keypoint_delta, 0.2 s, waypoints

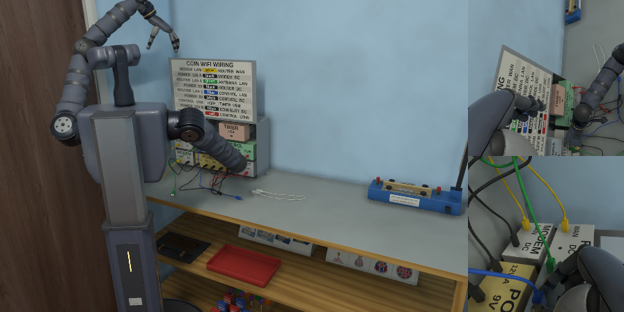R -195 700 2015, 34 71 62, -87 -1 49, 2, tips 17 36 123, 17 60 125, 7 45 62, -10 43 56, -22 42 50. L -316 148 1764, -17 97 15, -98 -14 -15, 96, tips 15 12 123, 21 -106 124, 4 -106 125, -13 -107 122, -28 -104 102. Base. Camera 1599, -1 35 94, 100 3 0

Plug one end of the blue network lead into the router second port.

R505502507498499501506499497t502531485i505468484m500500500r500500500l500500500 L503501504499500499499501499t500500500i500500500m500500500
